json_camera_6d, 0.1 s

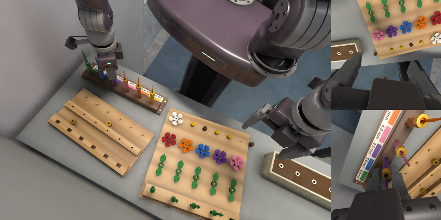R -182 -129 641, -9 41 91, 23 90 -38, 24. L 242 69 456, -9 41 91, -71 -67 23, 94. Base. Camera 663, 10 -41 -91
{"right": {"position": [-0.182, -0.129, 0.641], "rotation": [0.968, -0.176, 0.178, 0.232, 0.897, -0.376], "gripper": 0.024}, "left": {"position": [0.242, 0.069, 0.456], "rotation": [-0.700, 0.620, -0.356, -0.708, -0.667, 0.231], "gripper": 0.094}, "base": [0.000, 0.000, 0.000]}

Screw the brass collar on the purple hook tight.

{"right": {"position": [-0.181, -0.129, 0.641], "rotation": [0.930, -0.291, 0.226, 0.356, 0.867, -0.348], "gripper": 0.000}, "left": {"position": [0.242, 0.068, 0.456], "rotation": [-0.700, 0.619, -0.357, -0.708, -0.667, 0.232], "gripper": 0.094}, "base": [0.000, 0.000, 0.000]}
